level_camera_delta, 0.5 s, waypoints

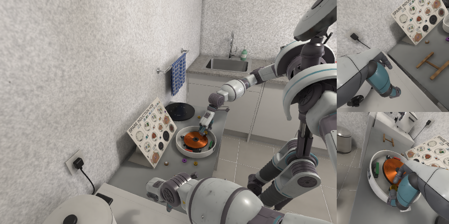R 231 874 1007, -1 100 1, -75 0 -66, 13, tips 25 35 132, 26 83 136, 9 54 92. L -66 748 433, -1 100 0, 77 0 -63, 50, tips 21 -10 153, 21 -106 155, 8 -54 93. Base. Camera 1702, -2 56 83, 100 4 0

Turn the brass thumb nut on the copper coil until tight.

R500504500500402499504t499497502i500499500m500500500 L499500501500501499499t500500500i500500500m500500499 B499499500
